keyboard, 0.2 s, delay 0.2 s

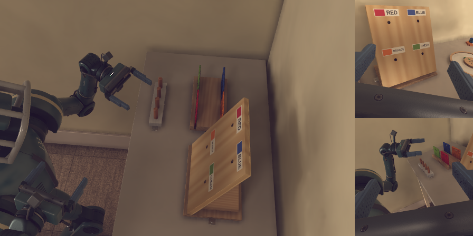R -271 933 542, 34 14 93, 94 5 -35, 110. L -109 1051 924, 81 8 -57, -58 13 -80, 110. Base. Camera 1342, 2 79 62, 100 -2 0

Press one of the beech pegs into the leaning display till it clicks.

L> d7 f4 s12 i1 e3 j3
